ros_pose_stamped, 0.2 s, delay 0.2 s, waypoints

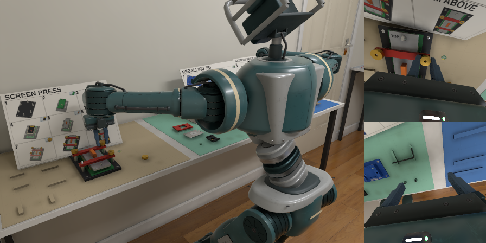R 417 -418 139, -1 1 -100, 0 -100 -1, 110. L 530 400 62, 0 0 -100, -9 -100 0, 24. Base. Camera -516 714 564, 77 -52 -37, -57 -82 -2
right_pose: {position: {x: 0.4173, y: -0.4179, z: 0.1394}, orientation: {x: -1.000, y: 0.000, z: 0.004, w: 0.003}}
right_gripper: {position: 0.1100}
left_pose: {position: {x: 0.5300, y: 0.4004, z: 0.0622}, orientation: {x: 0.999, y: -0.045, z: -0.001, w: 0.001}}
left_gripper: {position: 0.0244}
base: {forward: 0.0000, left: 0.0000, turn_left: 0.000}

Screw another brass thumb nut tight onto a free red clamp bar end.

right_pose: {position: {x: 0.4171, y: -0.4180, z: 0.1394}, orientation: {x: -1.000, y: 0.000, z: 0.000, w: 0.000}}
left_pose: {position: {x: 0.5302, y: 0.4010, z: 0.0633}, orientation: {x: 0.999, y: -0.044, z: -0.001, w: 0.001}}
left_gripper: {position: 0.0334}
base: {forward: -0.0001, left: 0.0002, turn_left: 0.000}
